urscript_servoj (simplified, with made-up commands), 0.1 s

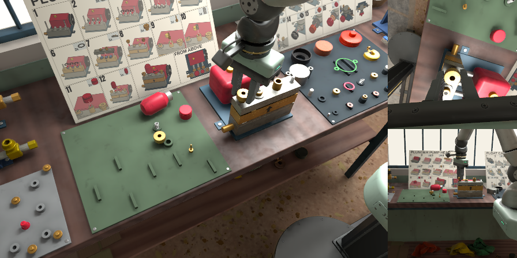R joints 25 21 -37 119 18 46 85, 279 -355 129, 0 0 -100, 39 -92 0, 27. Torso joints 530. Camera 587 5 621, -28 -53 -80, -89 45 1
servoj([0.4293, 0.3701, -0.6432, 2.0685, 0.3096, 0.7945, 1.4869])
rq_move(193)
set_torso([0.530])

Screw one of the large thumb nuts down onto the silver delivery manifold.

servoj([0.3441, 0.3966, -0.7487, 2.0688, 0.3720, 0.8083, 1.8753])
rq_move(214)
